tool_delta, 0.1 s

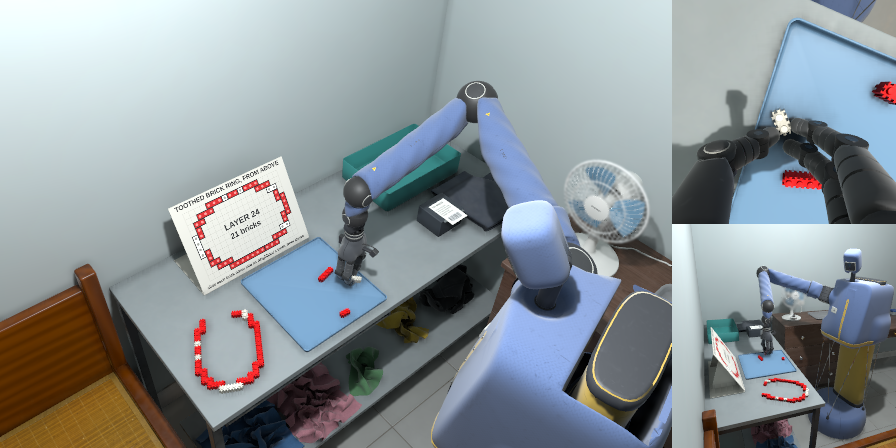R 98 1511 1345, 0 100 -1, -56 0 -83, 8, tips 0 -17 177, 15 18 179, -15 10 177. Base. Camera 2320, 2 69 72, 100 -3 0

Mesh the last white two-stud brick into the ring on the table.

R501500490500500500492t500503499i500496499m500500500 B500500500
